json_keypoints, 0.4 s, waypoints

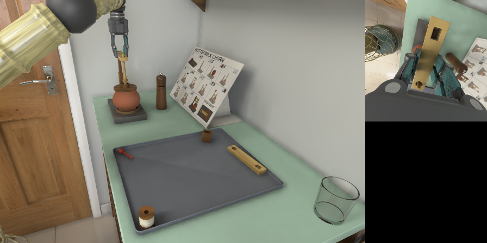R 822 20 296, 0 0 -100, 93 -37 0, 34. Base. Camera 235 -982 521, 63 62 -46, 71 -70 3
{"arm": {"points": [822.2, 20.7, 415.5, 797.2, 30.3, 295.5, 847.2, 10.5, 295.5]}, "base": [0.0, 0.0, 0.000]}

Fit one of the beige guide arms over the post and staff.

{"arm": {"points": [822.4, 20.0, 376.7, 813.1, 23.4, 256.7, 831.8, 16.0, 256.7]}}
